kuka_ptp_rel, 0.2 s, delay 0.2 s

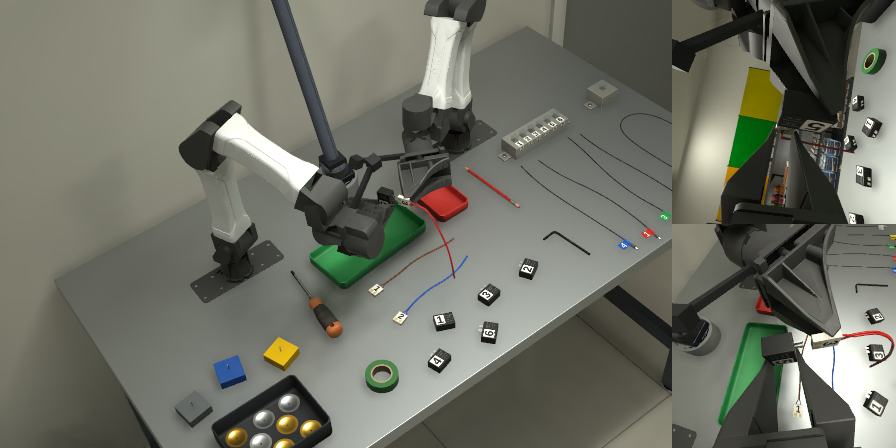R joints 22 -1 112 63 41 92, 262 -47 185, -23 73 -65, 93 36 8, 27. L joints 61 -12 160 -63 121 85, 294 -15 207, 87 -49 8, 8 -1 -100, 19. Camera 1303 -730 1441, -61 33 -72, 57 82 -10

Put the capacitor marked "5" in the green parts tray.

R: GRIP(17.0)
L: PTP_REL {A1 0.02, A2 0.00, A3 0.05, A4 -0.13, A5 0.04, A6 0.00}
L: GRIP(8.7)
